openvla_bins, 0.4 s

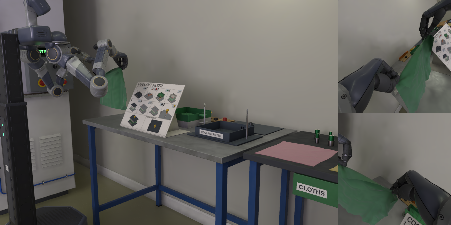R -314 -291 2001, 8 80 59, 47 -55 69, 0, tips 14 51 123, 22 55 127, 2 52 128, -13 47 122, -28 49 109. L -472 -279 2172, 39 92 -1, -91 38 -16, 0, tips 17 -46 120, 22 -52 126, 5 -42 123, -12 -47 122, -27 -49 109. Base. Camera 1270, -1 -99 -17

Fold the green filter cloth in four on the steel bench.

129 126 127 129 127 129 0 128 128 128 128 128 128 128 128 128 128 128 128 128 128 128 130 134 126 117 125 125 0 128 128 128 128 128 128 128 128 128 128 128 128 128 128 128 128 128 128
